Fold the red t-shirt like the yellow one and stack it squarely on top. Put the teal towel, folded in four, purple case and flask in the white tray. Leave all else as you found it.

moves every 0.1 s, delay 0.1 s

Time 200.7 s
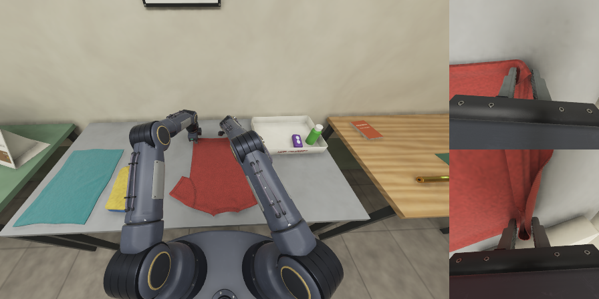C550 R531673415545584531493468595025e518591327 L456674415500597524501476597024e444584331 E500550

R501496509504499502500 L500496508
R501494505504499502500 L500494505502500500500
R501489501502501503500 L500489502502502500500
R500483499502502505500 L499483499502503501500
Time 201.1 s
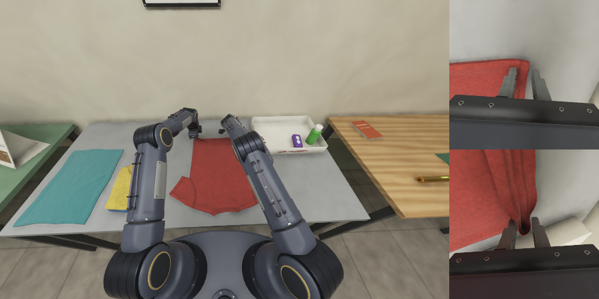C550 R531671418543583536492464593025e520589326 L456672419500597526501474597024e444585331 E500550

R500476498501503506500 L499476498501504502500
R500471497501504506500 L498471497501505502500
R501469497501506507500 L497470496500507502500
R502472495501508508503 L496472494499509502503
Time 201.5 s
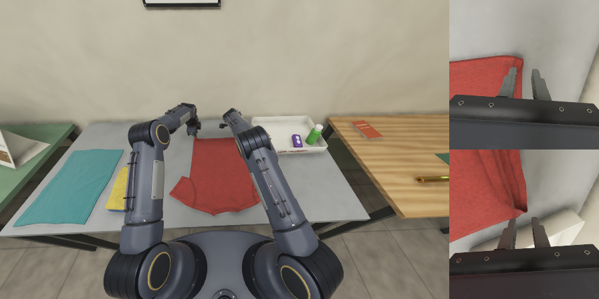C550 R531661418537586535500462592025e523581325 L455662418500596528508472596024e443578328 E500550

R506474493501511510500 L494473490498513502500
R509475490501514511505 L492474485498516503505
R513475486501516511500 L489474479497517504500
R515476484501515511503 L488475475497516504503
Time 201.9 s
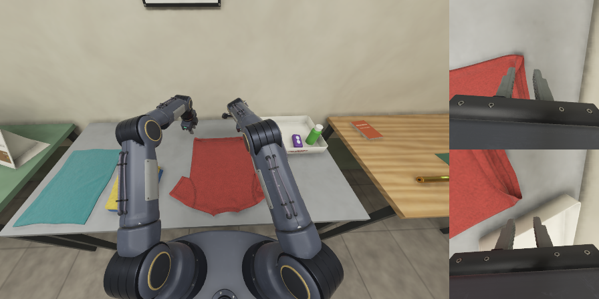C550 R534650415530590531522462590030e529572322 L452651414501597525528476593029e438570323 E500550

R518477483501515511500 L487476471497516504500
R520477482501515511500 L487476468497517503500
R522477480500516511500 L487476466497517503500
R523477479500516511504 L487476465497516504504
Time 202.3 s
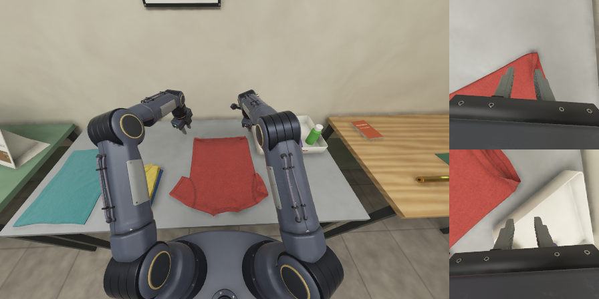C550 R541641408522594527547466581033e537561316 L446641402502598521551481584032e431559314 E500550

R522479480501515511500 L489478465496516504500e485482476
R522479480501515511500 L491479465496517504503
R520481480500515510500 L494481466496516503500
R519482481500516509505 L497481468497517503500
